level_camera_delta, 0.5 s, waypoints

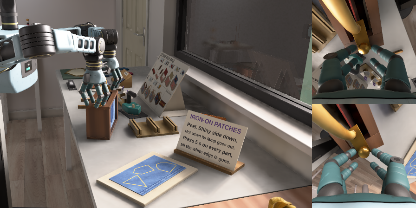R -223 440 1320, 0 100 0, 86 0 -52, 33, tips 19 -25 131, 19 24 131, -19 23 131, -19 -23 131. L -198 441 1568, 0 100 0, -93 0 35, 32, tips 19 24 131, 19 -24 131, -19 -23 131, -19 23 131. Base. Camera 603, 1 32 95, 100 -3 0

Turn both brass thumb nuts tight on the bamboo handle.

R499460486500500500521t500486500i500513500m500515500r500486500 L501459514500500500520t500514500i500486500m500485500r500515500
